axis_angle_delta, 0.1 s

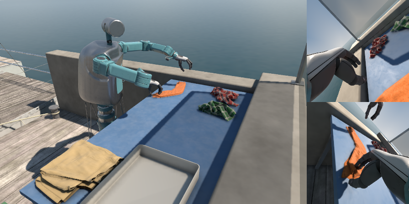R 423 -5 25, 8 3 -100, 93 35 9, 47, tips 15 16 124, 21 78 125, 4 78 125. L 679 210 152, 36 -9 -93, -90 23 -37, 42, tips 15 -18 124, 21 -75 125, 4 -75 125. Base. Camera 529 -1573 752, -7 89 -46, 100 6 -3

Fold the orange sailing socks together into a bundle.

right position: 0.0 0.0 -1.1; rotation: 0.45 -0.15 -0.88 0.1; gripper: 4.7; thumb: 0.0 0.0 0.0; index: 0.0 0.0 0.0; middle: 0.0 0.0 0.0
left position: 0.0 0.0 0.0; gripper: 4.2; thumb: 0.0 0.0 0.0; index: 0.0 0.0 0.0; middle: 0.0 0.0 0.0
